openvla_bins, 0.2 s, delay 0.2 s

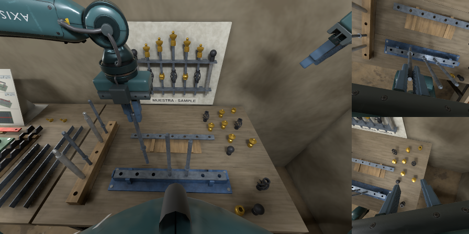R 376 -154 376, -18 41 90, 91 -29 31, 44. L -110 -1 368, 0 72 69, 100 2 -2, 11. Base. Head 0 43. Camera 564, 0 -73 -69

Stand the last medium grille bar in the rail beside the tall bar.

128 128 128 128 128 128 102 132 138 128 127 128 128 1 128 128 128 128 128
